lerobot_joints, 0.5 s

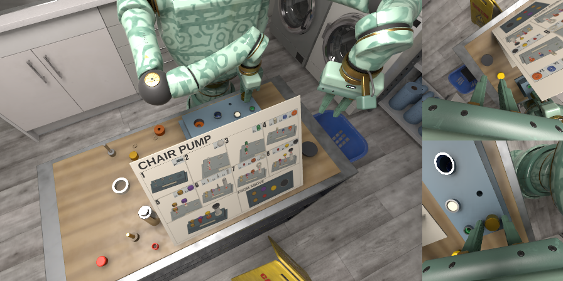R joints 84 2 -88 113 118 -119 -122, 306 55 81, 0 0 -100, -100 -3 0, 37. L joints 106 32 -79 82 145 -134 67, 540 185 255, 0 -1 -100, -55 -84 1, 24. Torso joints 318. Base. Camera 817 -162 729, -48 8 -87, 22 98 -3
{"right_j1.pos": 84.2, "right_j2.pos": 2.5, "right_j3.pos": -88.2, "right_j4.pos": 112.6, "right_j5.pos": 117.9, "right_j6.pos": -118.8, "right_j7.pos": -122.1, "right_grip.pos": 34, "left_j1.pos": 106.2, "left_j2.pos": 32.3, "left_j3.pos": -79.4, "left_j4.pos": 82.1, "left_j5.pos": 144.9, "left_j6.pos": -133.7, "left_j7.pos": 67.4, "left_grip.pos": 21, "t1.pos": 317.7, "forward.pos": 0.0, "left.pos": 0.0, "turn_left.pos": 0.0}

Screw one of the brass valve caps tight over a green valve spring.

{"right_j1.pos": 80.0, "right_j2.pos": 2.4, "right_j3.pos": -84.9, "right_j4.pos": 112.8, "right_j5.pos": 119.0, "right_j6.pos": -125.3, "right_j7.pos": -150.6, "right_grip.pos": 20, "left_j1.pos": 106.3, "left_j2.pos": 32.2, "left_j3.pos": -79.4, "left_j4.pos": 82.2, "left_j5.pos": 145.1, "left_j6.pos": -133.8, "left_j7.pos": 67.6, "left_grip.pos": 21, "t1.pos": 317.2, "forward.pos": -0.1, "left.pos": -0.1, "turn_left.pos": 0.0}
